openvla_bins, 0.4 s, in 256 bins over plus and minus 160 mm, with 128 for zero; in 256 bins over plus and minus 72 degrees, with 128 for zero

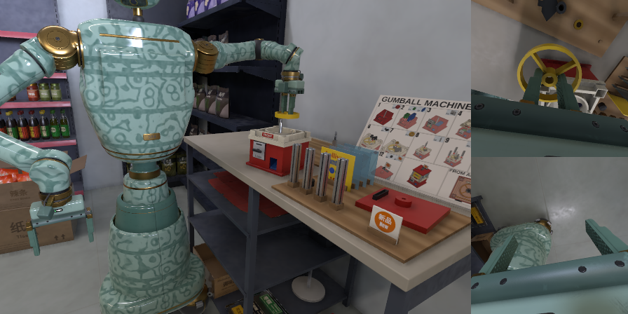R -448 226 714, -3 96 29, -86 13 -50, 110. L 205 -178 1073, -2 95 30, 61 25 -75, 24. Base. Camera 1143, 3 -96 -29

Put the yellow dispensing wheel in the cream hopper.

128 128 128 128 128 128 255 106 118 61 128 123 127 1 128 128 128
